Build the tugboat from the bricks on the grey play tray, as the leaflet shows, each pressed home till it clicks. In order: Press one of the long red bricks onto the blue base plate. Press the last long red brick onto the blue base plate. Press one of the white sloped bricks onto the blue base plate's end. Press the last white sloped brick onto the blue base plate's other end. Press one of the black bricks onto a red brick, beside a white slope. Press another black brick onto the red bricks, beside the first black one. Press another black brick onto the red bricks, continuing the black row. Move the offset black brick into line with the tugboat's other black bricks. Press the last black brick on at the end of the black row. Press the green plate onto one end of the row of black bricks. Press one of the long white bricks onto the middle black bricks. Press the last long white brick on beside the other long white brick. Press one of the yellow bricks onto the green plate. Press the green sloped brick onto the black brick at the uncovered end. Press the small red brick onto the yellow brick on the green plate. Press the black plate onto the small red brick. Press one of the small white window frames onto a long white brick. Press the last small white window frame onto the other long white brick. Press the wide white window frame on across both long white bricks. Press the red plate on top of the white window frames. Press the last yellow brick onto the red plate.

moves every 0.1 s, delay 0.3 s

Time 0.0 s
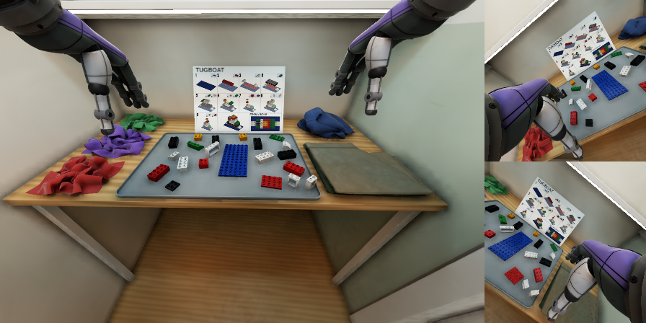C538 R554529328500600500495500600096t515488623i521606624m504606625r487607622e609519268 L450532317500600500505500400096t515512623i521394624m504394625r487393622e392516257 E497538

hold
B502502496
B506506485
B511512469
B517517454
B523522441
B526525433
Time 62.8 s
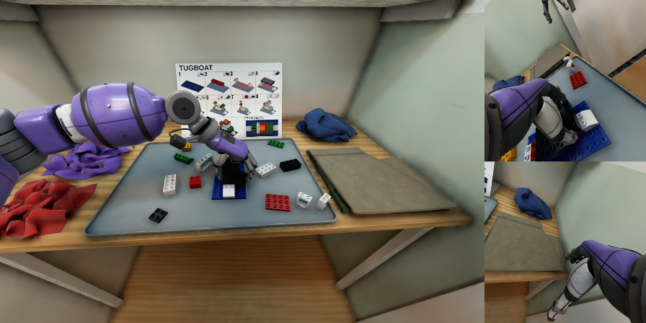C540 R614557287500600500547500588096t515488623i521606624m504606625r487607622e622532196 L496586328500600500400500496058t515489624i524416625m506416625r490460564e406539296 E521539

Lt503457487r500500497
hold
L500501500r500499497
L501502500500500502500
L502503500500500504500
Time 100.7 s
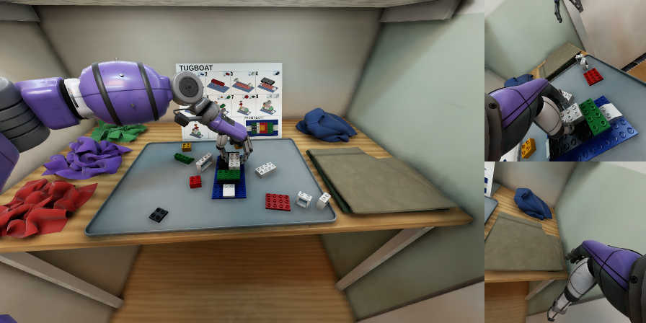C540 R614556287500600500547500588096t515488623i521606624m504606625r487607622e622533197 L496581341502600499400502496025t515474624i524434625m507434624r490458556e411529300 E521539

L499500500t500499500i500500501m500501500
L499500500t500501500i500499500m500499500
L499499500t500501500i500499500m500499500
L499492499t500501500i500498500m500499500
L501484500500499500500t500502500i500498500m500498500e501491500
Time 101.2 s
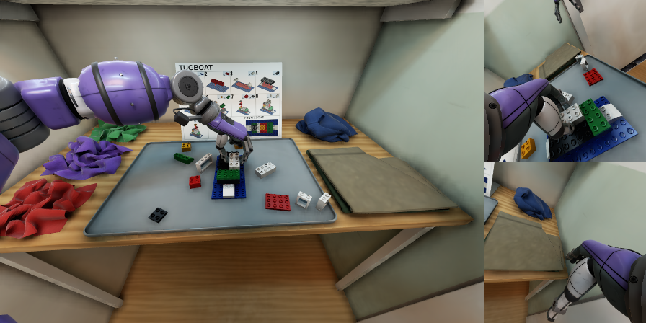C540 R614556287500600500547500588096t515488623i521606624m504606625r487607622e622533197 L495580341501600499400501496027t515475624i524434625m507434624r490458556e411529300 E521539

L509478501500494500500t500509500i500491500m500491501r500501504e506484501
L520477503500487501500t500512500i500486500m500485501r500501505e511483504
L531486503501480501500t500515500i500482500m500482501r500501505e517484507
L538497504501476500500t500512500i500486500m500486500r500501506e522485509
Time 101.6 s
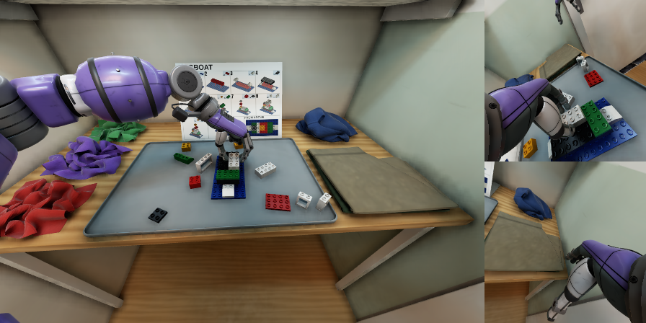C540 R614556287500600500547500588096t515488623i521606624m504606625r487607622e622533196 L495577340501600498400501495031t515477624i524431625m507432624r490458556e411528300 E521539

L538510504501475500500e526486510
L536518504501476500500e528488510
L529523503501481500500r500500502
L520526502501487500500r500500501
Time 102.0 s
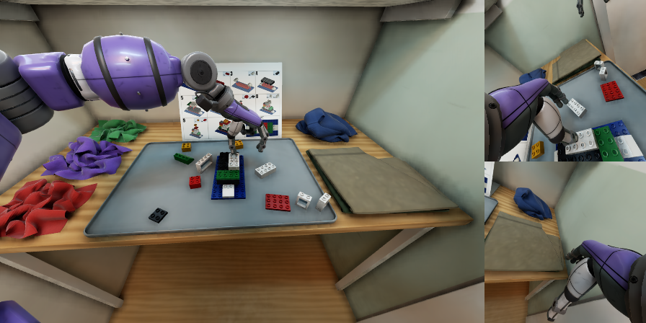C540 R614556287500600500547500588096t515488623i521606624m504606625r487607622e622533197 L507572342500600499405500470065t515493624i524413625m507413625r490459562e418521302 E521539

L511524501501493500500
L505519500501497500500
L501510500
hold
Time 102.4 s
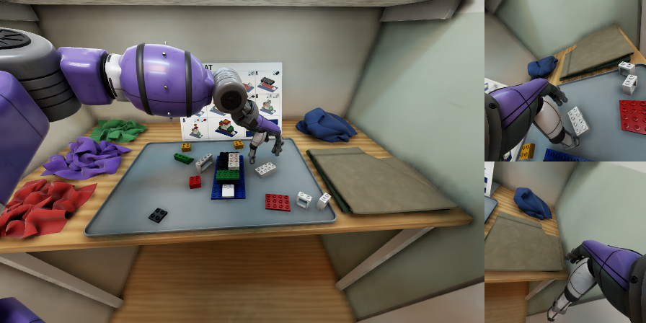C540 R614556287500600500547500588096t515488623i521606624m504606625r487607622e622533197 L519580343500600499416499445072t515496624i524410625m507410625r490460566e429519306 E521539

hold
L500504500
L500509500
L500513500
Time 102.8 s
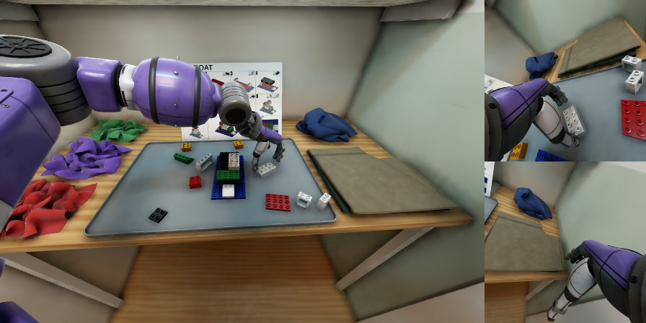C540 R614556287500600500547500588096t515488623i521606624m504606625r487607622e622533197 L520585343500600500418500443072t515496624i524410625m507410625r490460566e430520307 E521539

L500513500e502502501
L501509500
hold
hold
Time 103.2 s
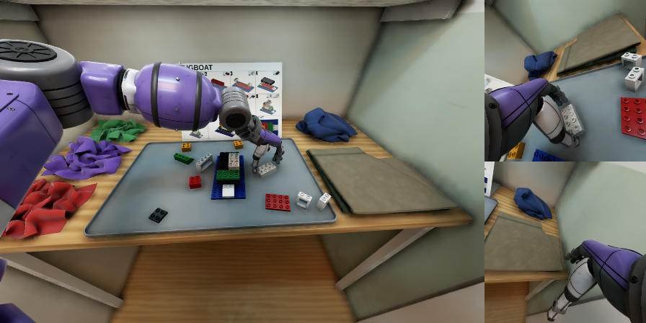C540 R614556287500600500547500588096t515488623i521606624m504606625r487607622e622533197 L520588343500600500418500443072t515496624i524410625m507410625r490460566e431522308 E521539

hold
L499501500t500495500i500505500m499505500
hold
Lt500495500i500505500m500505500
Lt500495500i500505500m500505500
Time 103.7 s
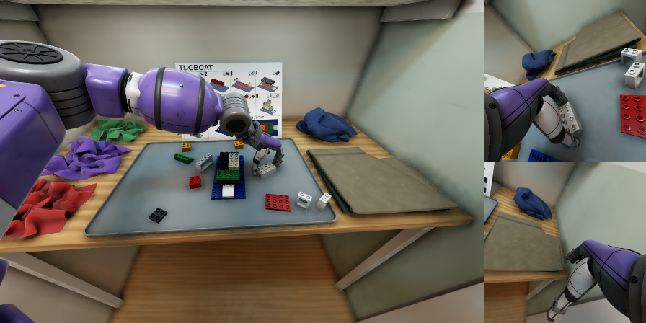C540 R614556287500600500547500588096t515488623i521606624m504606625r487607622e622533196 L520590343500600500418500443072t515496624i524410625m507410625r490460566e431522308 E521539

Li500505500m500505500
L500499500500499499500t500499500i500501500m500500501
L500491500t501483499i499507500m500506499r500500499
L497480500500497500500t502466494i499515499m500514497r500500497
L488467499500490500500t504456489i498522497m499521495
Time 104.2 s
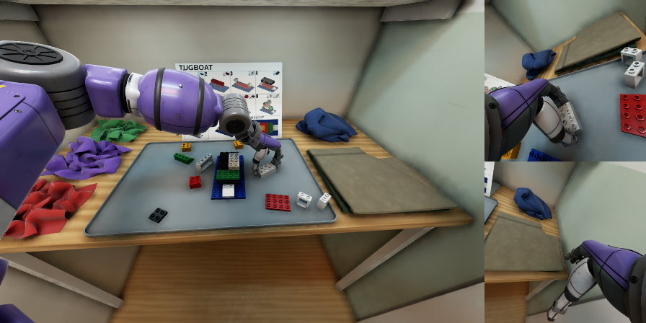C540 R614556287500600500547500588096t515488623i521606624m504606625r487607622e622533197 L520591343500600500418500443061t515492624i524416625m506416625r490460566e431522308 E521539

L477460498500481500500m499521495r500500497
L470462497499474500500t504457488i498524496m499523494r500500497
L466468498499471501500e479490488
L465476498500470501500r500500497e481500491
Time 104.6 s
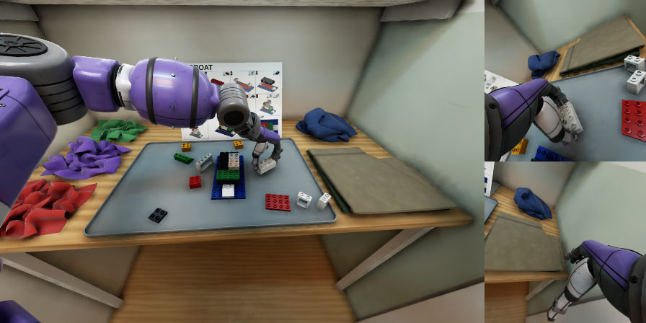C540 R614556287500600500547500588096t515488623i521606624m504606625r487607622e622533196 L518583343500600500422500437058t515489624i524416626m506416625r490460564e428519306 E521539

L464481498500469501500e484504493
L465488497500469501500r500499497e487506495
L466494497500471501500e490506496
L471503498499475501500e492504497
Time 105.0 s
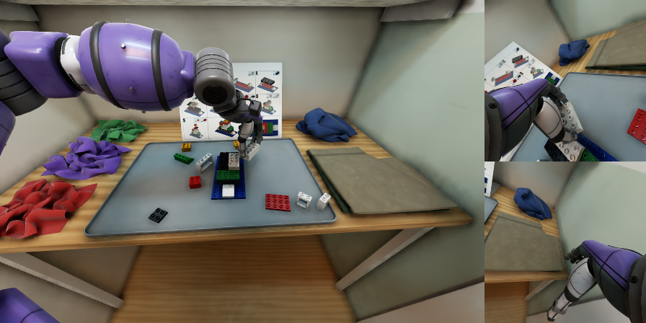C540 R614557287500600500547500588096t515488623i521606624m504606625r487607622e622533196 L505570342500600500452500412057t515489625i524417625m506417625r490460560e419515301 E521539

L475511499499479501500r500499498e495503498
L484517499499486501500
L493518499500494501500
L498512500
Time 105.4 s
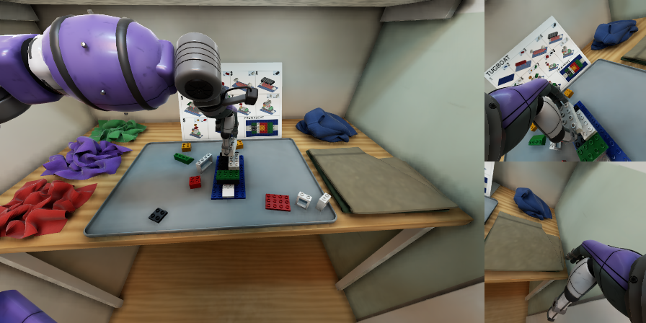C540 R614557287500600500547500588096t515488623i521606624m504606625r487607622e622533197 L492566341500600500487501401057t515489625i524417625m506417625r490459557e414517299 E521539

hold
hold
hold
L500505499500500501500
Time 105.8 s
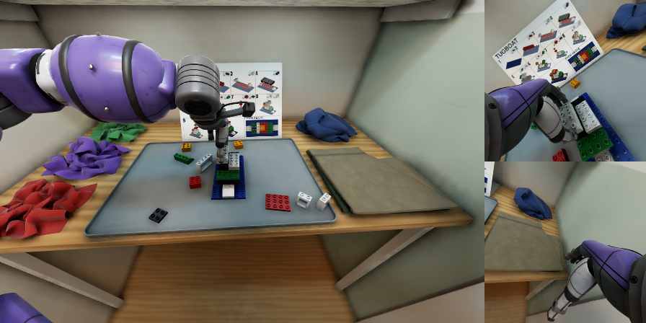C540 R614557287500600500547500588096t515488623i521606624m504606625r487607622e622533196 L487573341500600500504500400057t515489625i524417625m506417625r490458556e413519299 E521539

L500510499500500502500
L501512499
L501511499
L501509500
L501506500
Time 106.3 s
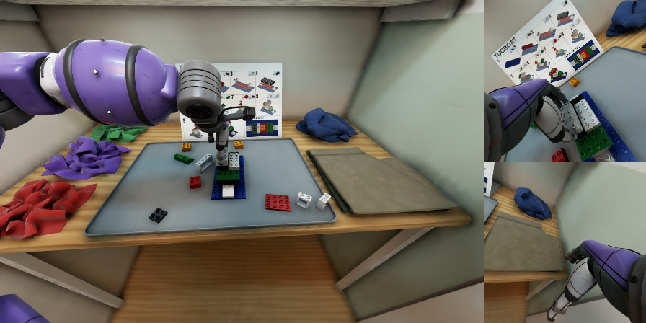C540 R614557287500600500547500588096t515488623i521606624m504606625r487607622e622533197 L487575341498600500503500400057t515489625i524417625m506417625r490458556e414520300 E521539

L500504499
L500502498
hold
Lt503457487r500499500
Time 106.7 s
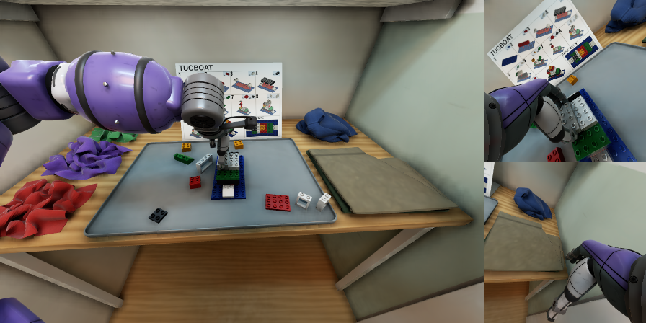C540 R614557287500600500547500588096t515488623i521606624m504606625r487607622e622533196 L487579340498600500503500400057t515489625i524417625m506417625r490458556e415522300 E521539

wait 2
L500503500
L500505500
L500506500
L500507500
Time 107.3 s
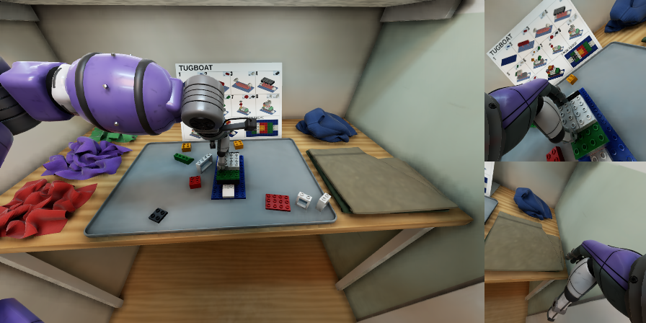C540 R614557287500600500547500588096t515488623i521606624m504606625r487607622e622533197 L487579340498600500503500400057t515489624i524417625m506417625r490457556e415522300 E521539

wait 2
L500503500t501477497i499512499m500512498
L500500499t501500500i500500501m500501500
Lt500501500i500499500m500499500
L500499499t500501500i500499500m500499500
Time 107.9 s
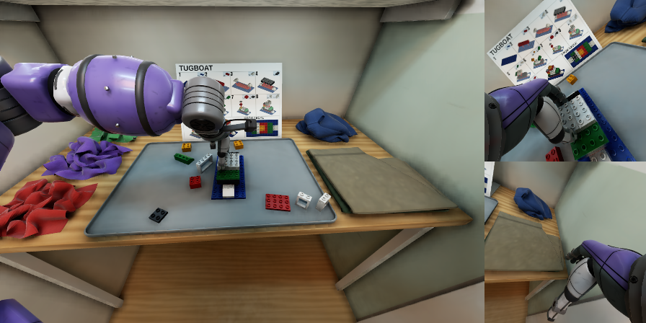C540 R614557287500600500547500588096t515488623i521606624m504606625r487607622e622533197 L487579340498600500504500400057t514489624i524417625m506417625r490457556e415522301 E521539

L500491500t500501500i500499500m500499500
L499483504501500500500t500502500i500498500m500498500e498491497
L499483516503500499500t500509500i500492500m500492500r500501504e500492498
L499489527504500498500t500507500i500494500m500494500r500501505e502497500
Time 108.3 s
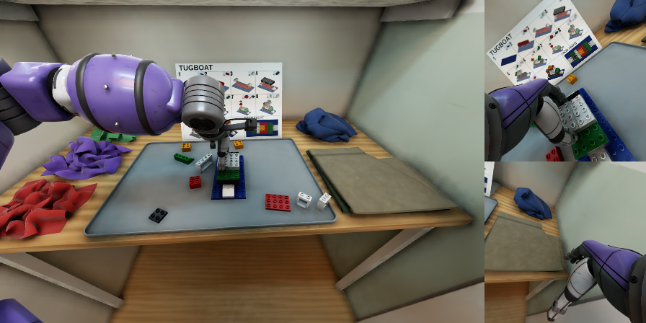C540 R614557287500600500547500588096t515488623i521606624m504606625r487607622e622533196 L487579340498600500503500400062t514491624i524414626m506414625r490457556e415522301 E521539

L500497528504500498500t501504500i500498500m500497500r500501505
L499503520503500499500t501499500i500502500m500502500r500501505
L500506510r500501505
L500508503r500501504
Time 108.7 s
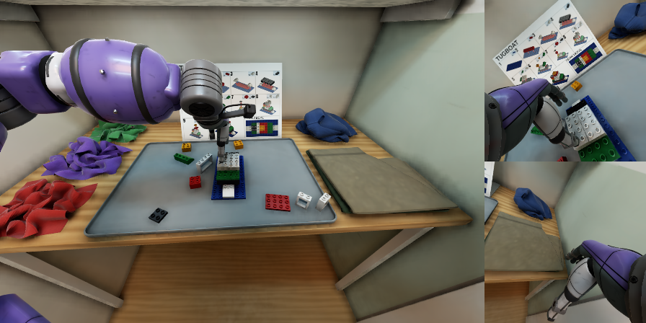C540 R614557287500600500547500588096t515488623i521606624m504606625r487607622e622533197 L487573346499600503503503400075t514498624i524408626m506408625r490458559e415520300 E521539

L500510500t500499500
L500512500
L500514500
L499519499
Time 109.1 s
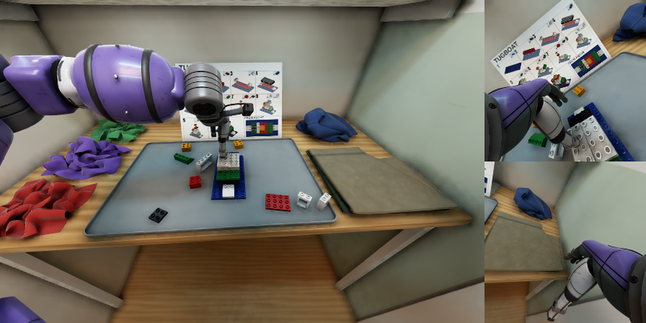C540 R614556287500600500547500588096t515488623i521606624m504606625r487607622e622533197 L487575351500600505503505400073t515497624i524410626m506410625r490459564e415521301 E521539

L499518499t501498501
hold
Lt502498501
Lt503498501
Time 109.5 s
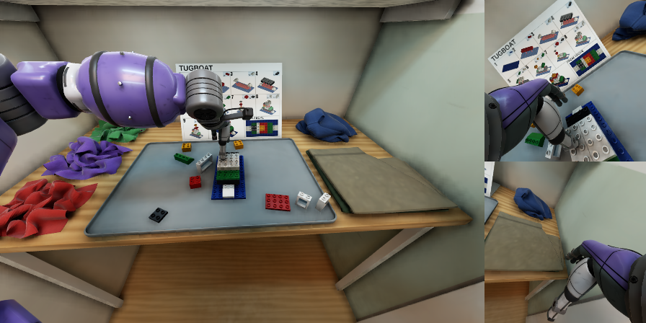C540 R614556287500600500547500588096t515488623i521606624m504606625r487607622e622533197 L487577352501600505503505400073t513498624i524410626m506410625r490459566e415522301 E521539

Lt503498501
hold
L498514500t504498501
L498505500
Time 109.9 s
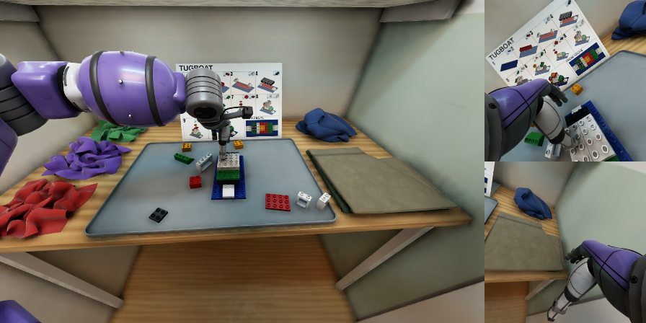C540 R614557287500600500547500588096t515488623i521606624m504606625r487607622e622533197 L487577352501600503503503400072t513497624i524410626m506410625r490459566e415522301 E521539

L499495500
L500488502504502501500t503498501e499494498
L502484505503506500500t502498500e499491497
R500500500 L504489511501514500500t499500500
L506496517500522500500t498501499
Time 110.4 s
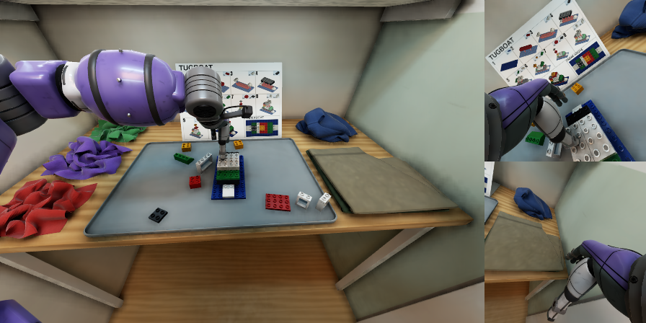C540 R614556287500600500547500588096t515488623i521606624m504606625r487607622e622533196 L487576351500600503503503400071t516496625i524410626m506410625r490459566e415522301 E521539

L507501522499527500500t498502499
L507503524499530500500
L508504524499531500500t499501500
L509506524499531500500
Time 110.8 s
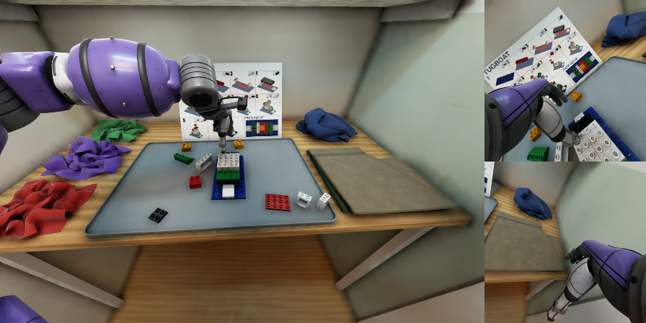C540 R614556287500600500547500588096t515488623i521606624m504606625r487607622e622533197 L488572356501600505485505401070t516495625i524410626m506410625r490459566e414521300 E521539

L509508525499531500500
L509509525500531500500
L508510524500529500500
L508512523500529501500
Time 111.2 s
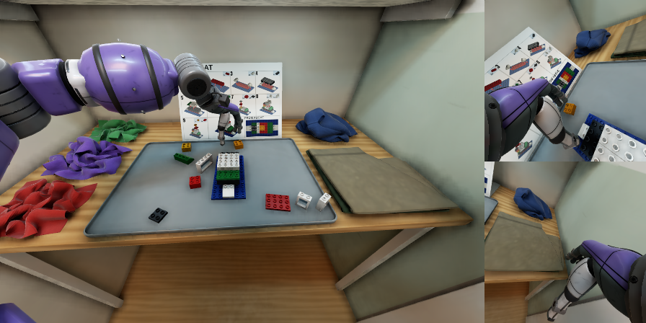C540 R614556287500600500547500588096t515488623i521606624m504606625r487607622e622533197 L491574364501600502449503414072t515497624i524410626m506410625r490459566e415524301 E521539

L507514520500526501500
L506515517500522501500
L504516512500516501500
L503515507501510500500
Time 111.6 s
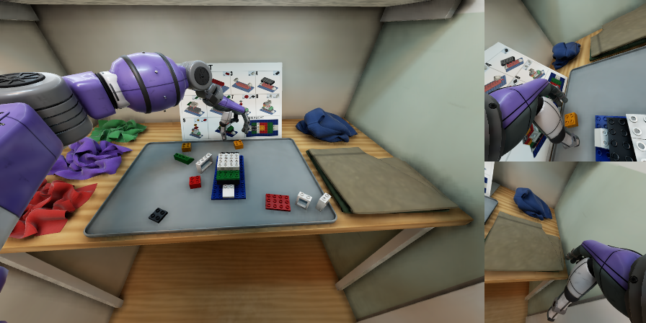C540 R614556287500600500547500588096t515488623i521606624m504606625r487607622e622533197 L495578375501600500415501447072t515497624i524410626m506410625r490459566e426531307 E521539

L501510504
hold
L500500500
L500500500500500501500
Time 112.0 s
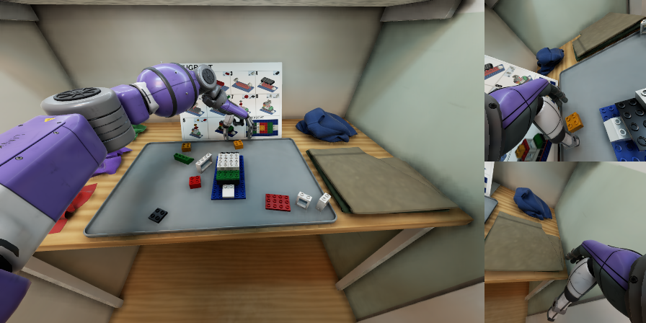C540 R614557287500600500547500588096t515488623i521606624m504606625r487607622e622533197 L497584380500600499405500470072t515497624i524410626m506410625r490459566e439537311 E521539

hold
hold
L500501500t500497500i500501500m500503500
L500502500t500492500i500507500m500508500
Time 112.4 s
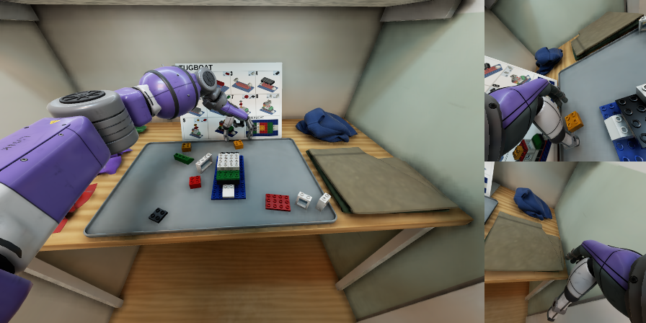C540 R614556287500600500547500588096t515488623i521606624m504606625r487607622e622533197 L497585381500600500405500470072t515497624i524410626m506410625r490459566e440537311 E521539

Lt500488500i500511500m500512500e500497500
L500502500t500489500i500510500m500512500
L500502500t500491500i500510500m500505500
L500503499t500497500i500505500m500504500
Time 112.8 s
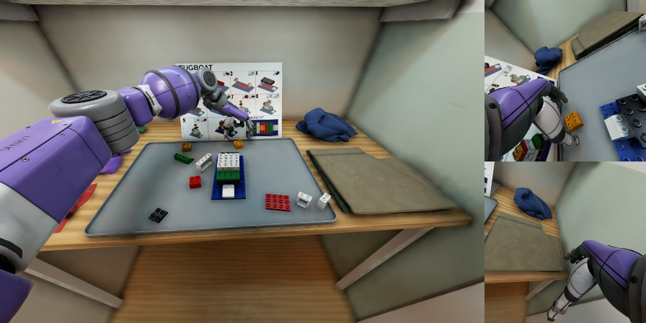C540 R614556287500600500547500588096t515488623i521606624m504606625r487607622e622533197 L497586381500600500405500470066t515494624i524412626m506413625r490459566e440537311 E521539

L500502500t500498500i500504500
L500502500t500499500i500503500
Lt500491499i500506499m500505499r500500498
L500501500t500499500i500501500m500501500r500500501
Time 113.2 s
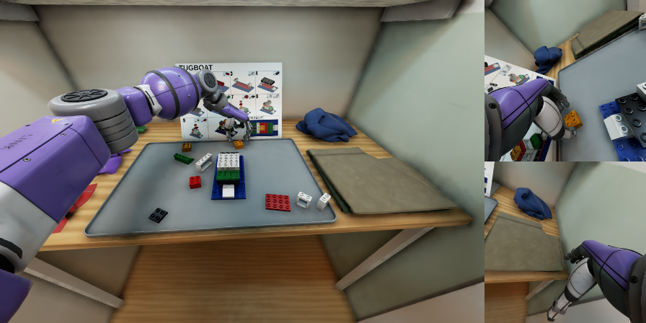C540 R614557287500600500547500588096t515488623i521606624m504606625r487607622e622533197 L497587381500600500405500470043t515482625i524425626m506424625r490459566e440537311 E521539

L500501500i500498500r500500501
L500502500
L500507500
L500511500
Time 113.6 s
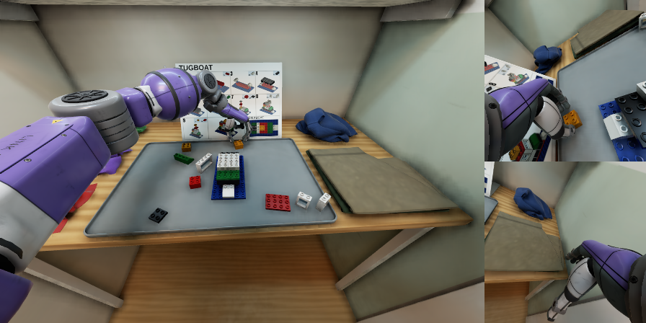C540 R614557287500600500547500588096t515488623i521606624m504606625r487607622e622533197 L497587381500600500405500470034t515477624i524429625m506428625r490459565e440537311 E521539

L500509500
hold
hold
hold
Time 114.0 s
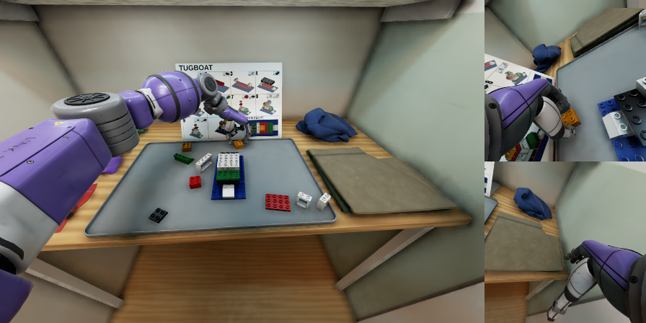C540 R614557287500600500547500588096t515488623i521606624m504606625r487607622e622533197 L497590381500600500404500470039t515480624i524426626m506427625r490459566e440538311 E521539

L500500500t500495500i500506500m501505500
L500501500
Lt500495500i500506500m500505500
Lt500495500i500506500m500505500
Lt500499500i500502500m500501500
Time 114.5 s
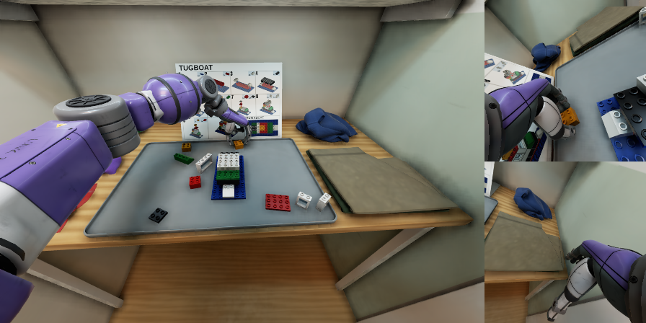C540 R614557287500600500547500588096t515488623i521606624m504606625r487607622e622533197 L497591381500600500404500470037t515480624i524427626m506428625r490459566e440539311 E521539

L500499499t501484495i499508497m500507497r500500498
L500492498t503469489i498515495m499514494r500500497
L500483495500501500500t505459481i497520492m499519491
L498474482500503500500t505461483r500500497
L496469467500505500500t505461482i497522492m499520491r500500497
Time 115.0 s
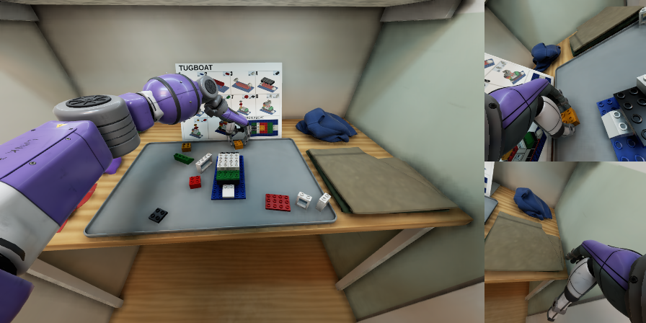C540 R614557287500600500547500588096t515488623i521606624m504606625r487607622e622533197 L497591380500600500405500470028t515476624i524433626m507432625r490459566e440539311 E521539

L494468455500506500500e456481485
L494470448499507500500r500500497e458483483
Re500498500 L493474444499508500500e461487482
L493477441499509500500e463490480
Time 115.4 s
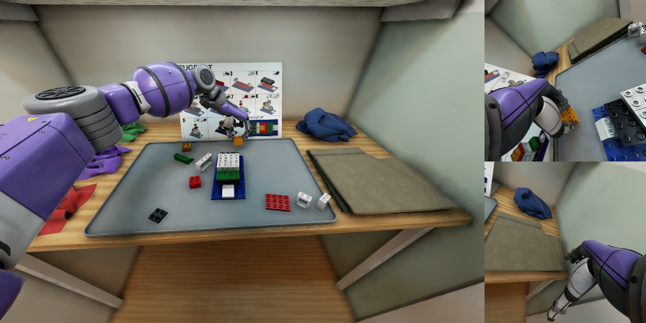C540 R614557287500600500547500588096t515488623i521606624m504606625r487607622e622533197 L497581373500600500403500474025t515473624i523433625m507433625r490459562e431534309 E521539

L493481441499509500500r500499497
L493490442498509500500
L494499450498508500500
L496508462499506500500r500499499
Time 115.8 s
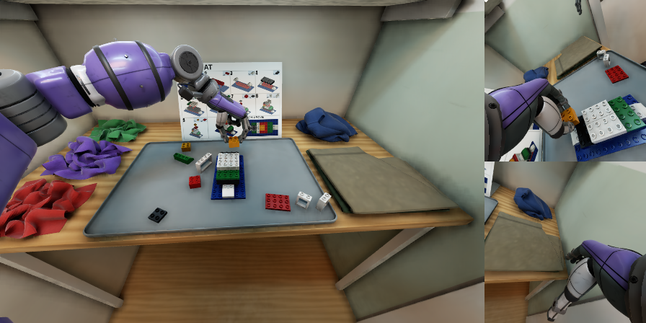C540 R614556287500600500547500588096t515488623i521606624m504606625r487607622e622532196 L494570351500600501401500484025t515473624i523433625m507433625r490459559e415528301 E521539

L498514476
L499515489
L499510497499501500500
L500505499499501500500
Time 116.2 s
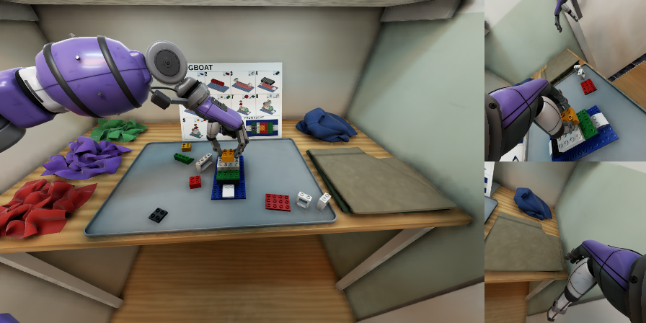C540 R614556287500600500547500588096t515488623i521606624m504606625r487607622e622532196 L492568331500600501400500495025t515473624i523433625m507433625r490458556e405529295 E521539

L500501500
hold
L500501500
L500505500
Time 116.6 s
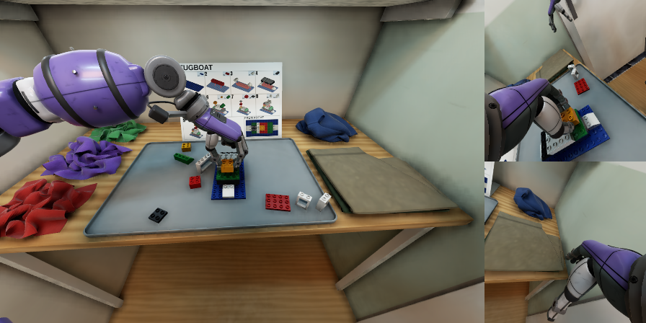C540 R614556287500600500547500588096t515488623i521606624m504606625r487607622e622532196 L491573328500600500400500496025t515473624i523433625m507433625r490458556e403531294 E521539

L500510500500500499500
L499510500
L499507501
L500505501e500498500
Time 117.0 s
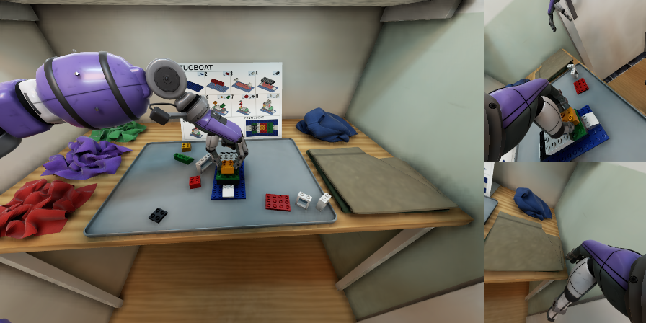C540 R614556287500600500547500588096t515488623i521606624m504606625r487607622e622532196 L492574328500600500400500496025t515473624i523433625m507433625r490458556e403531294 E521539

L501505501
hold
hold
hold
